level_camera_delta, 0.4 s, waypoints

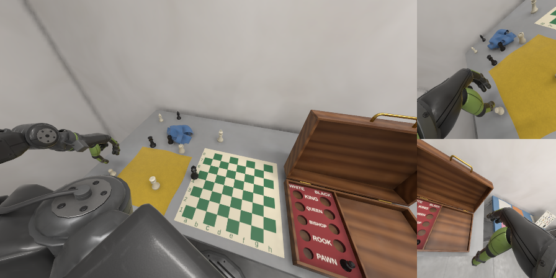R 551 188 -9, 0 100 0, 60 0 80, 96, tips 15 -12 123, 21 106 124, 4 106 125, -13 107 122, -28 104 102. L -392 431 361, 1 100 0, -28 1 -96, 31, tips 14 -24 124, 24 -70 125, 6 -70 125, -10 -41 66, -21 -39 59. Base. Head 37 43. Camera 539, 0 68 73, 100 0 0

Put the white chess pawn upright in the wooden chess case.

R501500501500500500500 L476507485500499501499t500499500m500500500r500500500l500500500 B500500500
